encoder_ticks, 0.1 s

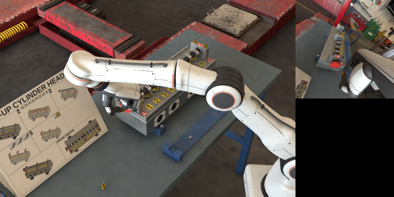R joints 7 41 53 -87 151 73, 630 -170 193, 0 1 -100, -84 -54 0, 1, tips 24 49 155, 26 79 157, 9 64 89, -15 61 79, -31 59 72. Torso joints 416. Base. Camera 478 805 1178, 5 -73 -68, -100 -7 0
2128,2518,2649,1056,3768,2876,1,24,49,155,26,79,157,9,64,89,-15,61,79,-31,59,72,416,0,0,2048

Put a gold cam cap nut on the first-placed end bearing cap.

2130,2447,2742,1123,3620,2898,0,25,55,152,27,72,154,9,64,89,-15,62,79,-30,59,72,416,0,0,2048
